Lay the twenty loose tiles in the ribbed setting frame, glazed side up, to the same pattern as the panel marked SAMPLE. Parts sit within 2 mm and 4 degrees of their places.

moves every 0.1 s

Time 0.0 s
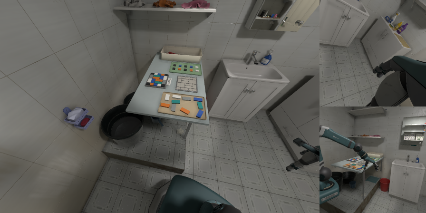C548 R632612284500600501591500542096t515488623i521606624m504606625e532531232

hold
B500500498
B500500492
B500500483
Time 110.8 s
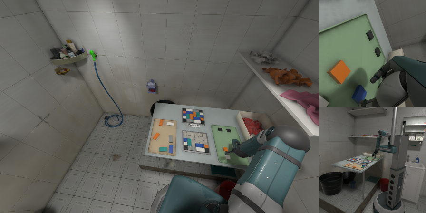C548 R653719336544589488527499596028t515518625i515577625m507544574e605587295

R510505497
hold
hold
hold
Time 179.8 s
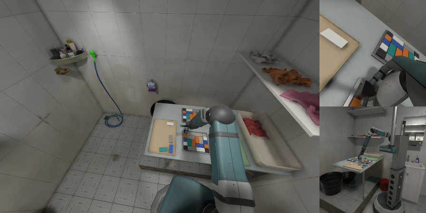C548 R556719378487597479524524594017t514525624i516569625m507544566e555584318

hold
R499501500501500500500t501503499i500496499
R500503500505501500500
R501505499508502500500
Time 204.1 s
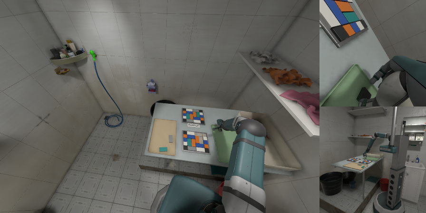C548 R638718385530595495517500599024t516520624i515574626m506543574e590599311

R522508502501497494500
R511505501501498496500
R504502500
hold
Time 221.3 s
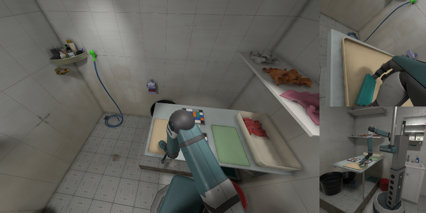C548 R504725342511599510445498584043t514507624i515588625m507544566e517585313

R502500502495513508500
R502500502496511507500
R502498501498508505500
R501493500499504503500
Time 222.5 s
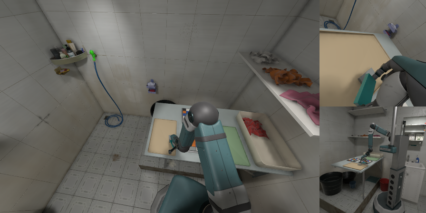C548 R527714347504600499479502598044t516507624i515587625m507545565e536573313

R555497512498513499500
R555499512497512499500t499506500
R556500512497512498500
R557500512498512499500
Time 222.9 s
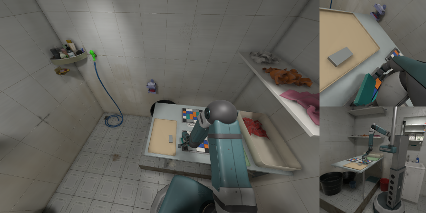C548 R550714352505600494498506600044t516507624i515587625m507545565e551572313

R556501511498511499500
R556503511497511499500
R555504511497510499500
R552506510498509499500
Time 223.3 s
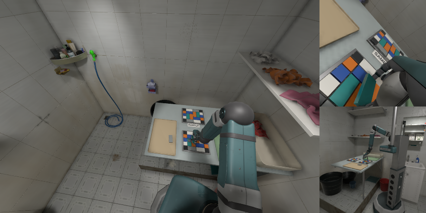C548 R573715356504599489514510598044t515507624i515587625m507545565e565574312

R547508509498508499500
R536508506499506500500
R525508504499504500500
R514505502
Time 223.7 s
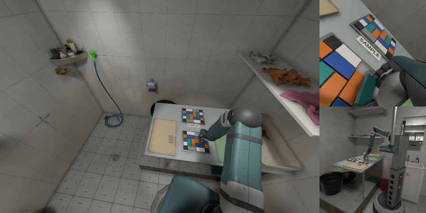C548 R588718359503599486524513596044t515507624i515587625m507545565e573579312

hold
R501499499501500500500
hold
hold
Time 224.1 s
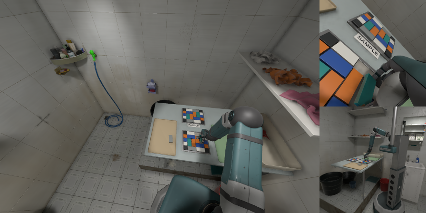C548 R589719359504599486524512596044t515507624i515587625m507545565e574579312

R501503500500501500500
R502506500501501500500
R501508499501501500500
R500508499
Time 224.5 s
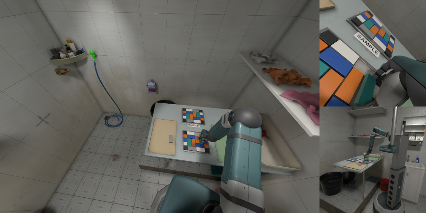C548 R590721359503599487525512596044t515507624i515587625m507545565e575581312

R500507500
R500504501
R501502501
R503500501
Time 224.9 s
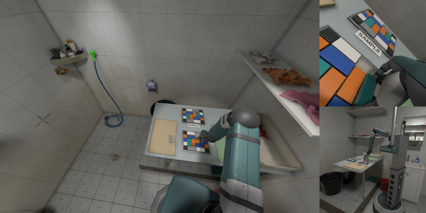C548 R590723359503599487526511596044t515507624i515587625m507545565e575583313

hold
R502500501t500505500i500496500
Rt500502500i500499500
Rt500499500i500501500
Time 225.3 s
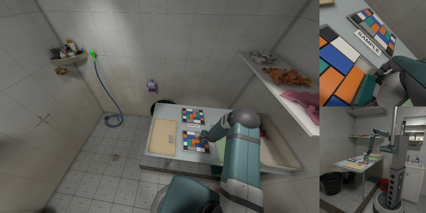C548 R591723360504599487526512596045t515506624i515587625m507545565e576583313

Rt500497500i500504500
Rt500497500i500504500
hold
Rm500499503
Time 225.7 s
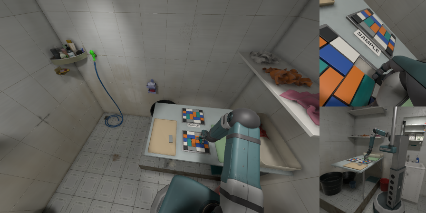C548 R591723360504599487526511596050t515503624i515591625m507545565e576583313

Rt500499500m500499505
Rm500500506
Rm500500506
hold
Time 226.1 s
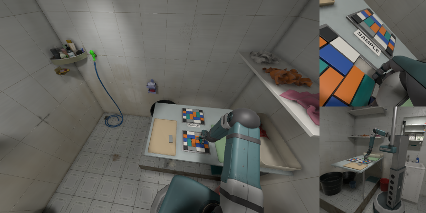C548 R591723360504599487526511596050t515503624i515591625m507544571e576583313

hold
R500494499
R499489499t500505500i500495500m500500501
R493488500500497499500
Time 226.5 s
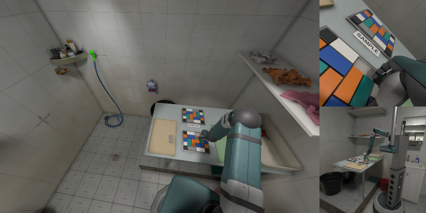C548 R590721359504599487526511596049t515503624i515590625m507544574e575581312

R484489501500493498500t500505500i500495500
R475491501500488496500t500505500i500495500
R468492502501485495500m500500499
R464495501501484495500m499500500
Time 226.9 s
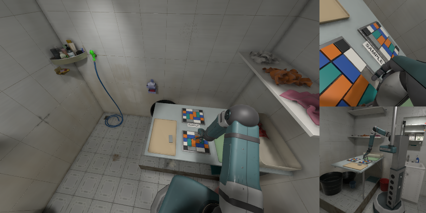C548 R581717360511599489511510599039t515510624i515584625m507544574e569577313

R463496501502484495500t500504500i500496500m500500499
R463497501502484494500t500501500i500499500m500500501
R463497501502483494500i500501500
R463498501503484494500t500499500i500502500
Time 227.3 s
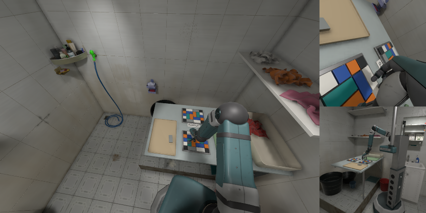C548 R566715361521598496487507599036t515512624i515582625m506543574e559575314

R464499500503484495500t500499500
R464500500504484495500
R464501500504484495500
R464502500504484494500
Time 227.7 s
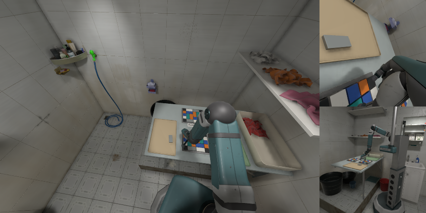C548 R552715361530595507464504593037t515511624i515583625m506544575e549576315

R464502500505484494500
R465503500506485495500
R465503499506485495500
R465504499506485494500
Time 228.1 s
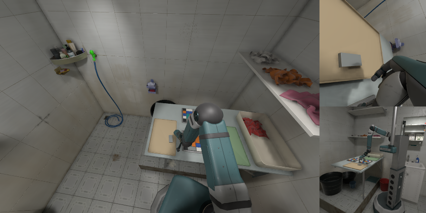C548 R537716362534591522444501583037t515511624i515583625m506544575e540579316

R466506499506485494500
R469507499507486495500
R472507498507488496500
R477507499506490497500
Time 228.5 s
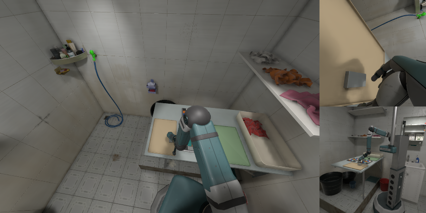C548 R524718363535585538428499569037t515511624i515583625m506544575e531584317

R484507499504493498500
R492504499502496499500
R497502499
hold
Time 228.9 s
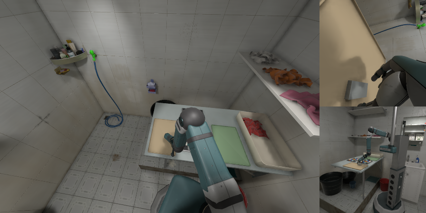C548 R520720363535583544423499564037t515511624i515583625m506544575e528587317

hold
R500507500
R500513499t500505500i500495500
R500513499
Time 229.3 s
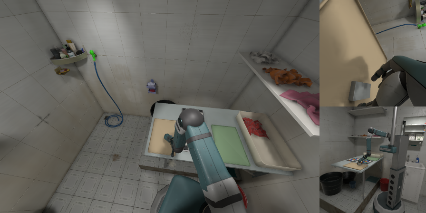C548 R520723362535583544423498564037t515511624i515582625m506544575e527590318

R500509499t500505500i500495500
Rt500504500i500495500
Ri500495500
Rt500504500i500495500
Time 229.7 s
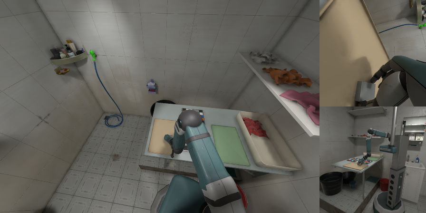C548 R520726362535583544423498564028t515516624i515576625m506544575e527592319

Rt500504500i500495500
Rt501500500i500499500
Rt501503499i501496499m500500498
Rm500500497
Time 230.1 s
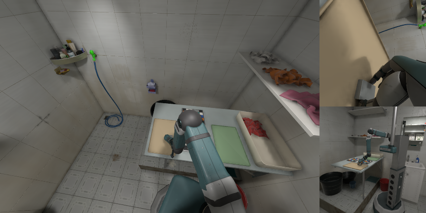C548 R520726362535583544423498564025t515518624i515573625m506544574e527592319

R500500501498503502500t500504500i500496500m500500497
R500499501495506505500i500497500m500500497
R501498502493508507500t501504500i500497500m500500497
R501499502492510508500i500496500m500500497
